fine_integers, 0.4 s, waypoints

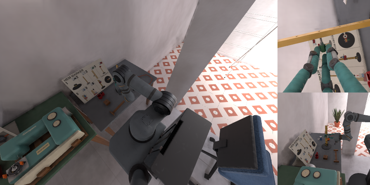R 577 -215 201, 94 -30 -18, -30 -44 -85, 18. Camera -13 114 876, 37 -43 -82, -76 -65 0
57691,-21546,20135,-16545,13126,-16517,1771

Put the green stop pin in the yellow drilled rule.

57292,-22960,20150,-16551,13106,-16509,900
